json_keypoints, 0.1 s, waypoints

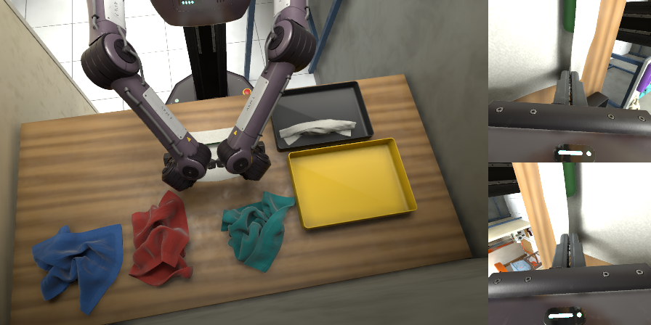R 426 -125 32, -68 0 -73, 73 -1 -68, 2. L 427 76 32, -68 0 -73, -73 0 68, 2. Base. Camera 838 -23 1012, -32 8 -94, 15 99 3
{"right": {"points": [508.2, -125.4, 119.3, 418.4, -125.1, 39.0, 434.4, -125.3, 24.1]}, "left": {"points": [508.8, 76.3, 120.3, 419.1, 76.5, 39.9, 435.1, 76.5, 25.0]}, "base": [0.0, 0.0, 0.000]}

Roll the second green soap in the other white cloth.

{"right": {"points": [507.7, -125.6, 119.1, 419.1, -125.8, 37.6, 433.8, -125.9, 24.1]}, "left": {"points": [509.0, 75.6, 120.4, 420.1, 76.4, 39.2, 434.7, 76.4, 25.6]}, "base": [0.0, -0.1, 0.000]}
